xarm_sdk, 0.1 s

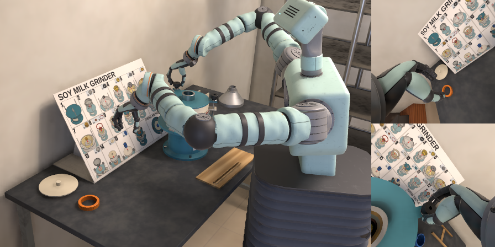R 524 -394 269, -1 -1 -100, 95 -30 -1, 34, tips 12 15 105, 20 62 105, 5 62 105. L 621 83 288, 0 1 -100, -96 27 0, 39, tips 13 -13 104, 20 -65 106, 5 -65 105. Base. Camera 307 1327 978, 9 -88 -46, -99 -12 5
right.set_servo_cartesian([523.8, -393.7, 269.0, -179.4, 0.8, 72.5])
right.set_gripper_position(358)
right.move_thumb(12.2, 15.5, 104.7)
right.move_index(19.8, 61.8, 105.3)
right.move_middle(5.3, 62.2, 105.1)
left.set_servo_cartesian([620.5, 82.5, 287.9, 179.7, 0.5, -105.6])
left.set_gripper_position(416)
left.move_thumb(12.7, -13.1, 104.5)
left.move_index(19.7, -65.0, 105.5)
left.move_middle(5.4, -65.3, 104.8)
base.move(0.0, 0.0, 0.0)

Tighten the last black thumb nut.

right.set_servo_cartesian([524.4, -393.7, 268.3, -179.6, 0.2, 96.9])
right.set_gripper_position(360)
right.move_thumb(12.9, 16.1, 104.7)
right.move_index(19.8, 61.5, 105.3)
right.move_middle(5.4, 61.9, 105.1)
left.set_servo_cartesian([620.7, 82.8, 287.7, 179.7, 0.4, -105.6])
left.move_thumb(12.9, -13.1, 104.5)
left.move_index(19.7, -65.5, 105.5)
left.move_middle(5.4, -65.7, 104.7)
